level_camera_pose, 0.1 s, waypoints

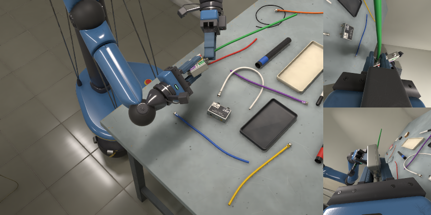R 101 707 633, 73 -12 67, 54 71 -45, 24. L 137 709 671, -4 52 -86, -27 -83 -49, 21. Base. Camera 932, -1 83 56, 100 1 0
R525677408573488567554571455024 L534677418496552414473417451021 B500500500

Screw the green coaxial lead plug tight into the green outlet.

R525677408573488567554571454001 L535677417490533406462411473021
